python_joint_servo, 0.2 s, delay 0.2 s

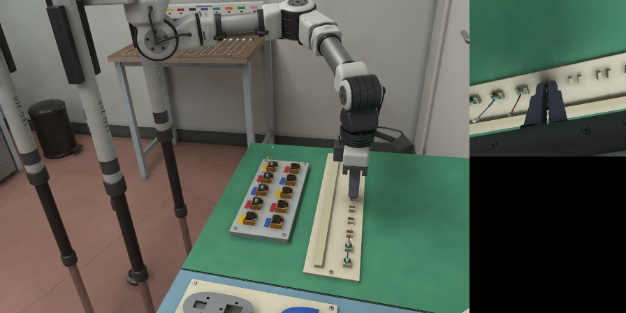R joints -26 92 102 94 89 78 113, 750 -182 828, 1 0 -100, 0 -100 0, 5. Torso joints 637. Base. Camera 752 -934 1346, -29 82 -50, 95 29 -8
arm.servo_j([-0.458, 1.610, 1.775, 1.635, 1.551, 1.365, 1.970])
arm.gripper.move(0.005)
torso.move(0.637)
base.move(0.000, 0.000, 0.000)

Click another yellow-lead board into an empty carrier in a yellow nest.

arm.servo_j([-0.456, 1.639, 1.737, 1.762, 1.541, 1.396, 1.843])
arm.gripper.move(0.000)
